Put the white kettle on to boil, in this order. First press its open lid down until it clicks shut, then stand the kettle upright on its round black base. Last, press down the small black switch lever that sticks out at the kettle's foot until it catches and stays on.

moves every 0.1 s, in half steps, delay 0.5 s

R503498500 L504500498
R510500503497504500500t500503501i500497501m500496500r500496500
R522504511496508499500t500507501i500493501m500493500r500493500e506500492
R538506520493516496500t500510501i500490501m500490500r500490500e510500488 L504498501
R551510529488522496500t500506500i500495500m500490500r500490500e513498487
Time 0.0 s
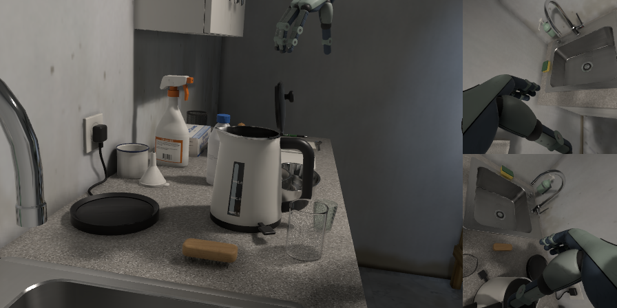C515 R536502444501600499417500444081t513490603i518589604m503590605r489590602e611456431 L576488362501600499583500556080t513510603i518411604m503411605r489410602e657461362

R557514534485524496500t500504500i500496500m500495500r500495500e514498489
R555518534485526496500t500501500i500501500m500501500r500497500e512498492
R547526531487526494500t500514501i500492501m500497500e509500495
R541534528485526493500t500502500i500499500m500498500e504500498
R531544525485524493500t500501500m500499500
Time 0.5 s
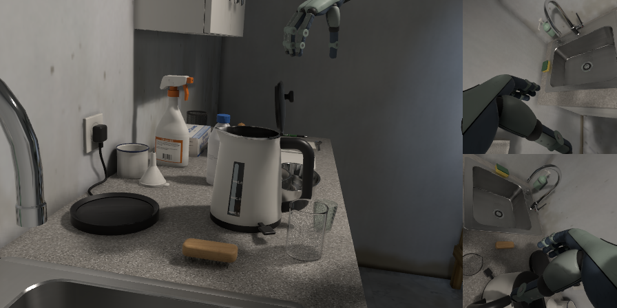C515 R543504448502600493411499453068t513499605i518579606m503579605r490579602e614456429 L576488362501600499583500556080t513510603i518411604m503411605r489410602e657462362

R518556522487524494500t501517498i500492499m500494499
R509558518488522496500t500498500i500501500m500499500
R506546512491518498500t500501500i500498500m500499500
R505528507496510499500t500490500i500503500m500503501
R504510501498504499500m500502500
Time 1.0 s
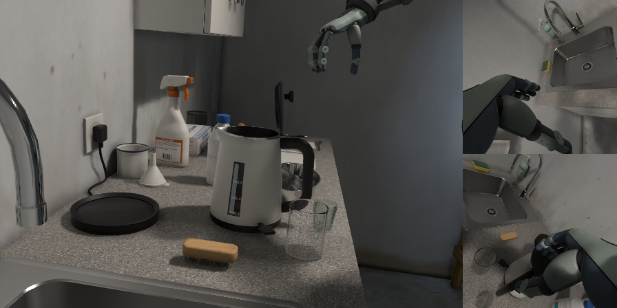C515 R554513456504597477403498477059t513505605i518577606m503576605r490576602e616456428 L576488362501600499583500556080t513510603i518411604m503411605r489410602e657462362

hold
hold
hold
hold
hold
